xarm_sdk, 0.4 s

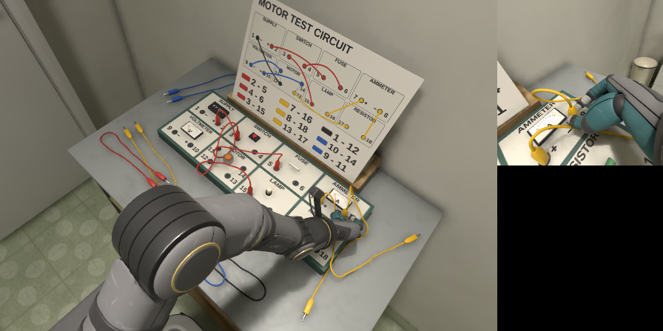R 616 -74 66, 69 31 -65, 34 -94 -8, 2, tips 12 29 104, 14 49 105, 6 38 53. Base. Camera 220 -93 744, 42 33 -84, 67 -74 4
arm.set_servo_cartesian([616.1, -74.2, 65.6, -172.8, -48.9, 14.5])
arm.set_gripper_position(19)
arm.move_thumb(11.6, 28.9, 104.2)
arm.move_index(14.0, 48.7, 105.1)
arm.move_middle(5.7, 37.9, 52.9)
base.move(0.0, 0.0, 0.0)

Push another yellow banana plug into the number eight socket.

arm.set_servo_cartesian([615.9, -75.0, 62.5, -170.1, -48.9, 12.5])
arm.set_gripper_position(1)
arm.move_thumb(13.8, 41.9, 100.2)
arm.move_index(15.0, 36.6, 101.1)
base.move(0.1, 0.0, 0.0)
